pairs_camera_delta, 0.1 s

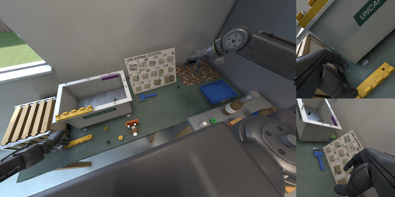R 214 -148 509, 0 54 84, -81 -49 31, 21, tips 13 16 105, 13 63 105, 5 36 62, -8 34 55, -18 33 50. L -467 235 576, 0 54 84, 30 80 -52, 44, tips 12 -11 104, 20 -68 105, 5 -68 105, -9 -33 55, -18 -33 50. Base. Head -19 57. Camera 715, 0 -54 -84

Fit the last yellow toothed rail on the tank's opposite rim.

R: position x=+0 y=+0 z=+0 rotation rx=+0.0 ry=-0.1 rz=+0.0 thumb thumb_x=+0 thumb_y=+0 thumb_z=+0 index index_x=+0 index_y=+1 index_z=+0 middle middle_x=+0 middle_y=+0 middle_z=-1 ring ring_x=+0 ring_y=+0 ring_z=+0 little little_x=+0 little_y=+0 little_z=+0 | L: position x=+0 y=+24 z=+40 rotation rx=+0.4 ry=-2.1 rz=-3.4 grip=+1 thumb thumb_x=+0 thumb_y=+0 thumb_z=+0 index index_x=+0 index_y=+1 index_z=+0 middle middle_x=+0 middle_y=+0 middle_z=+0 ring ring_x=+0 ring_y=+0 ring_z=+0 little little_x=+0 little_y=+0 little_z=+0 | base forward=+0 left=+0 turn_left=+0.0 | head pan=+0.1 tilt=+0.0
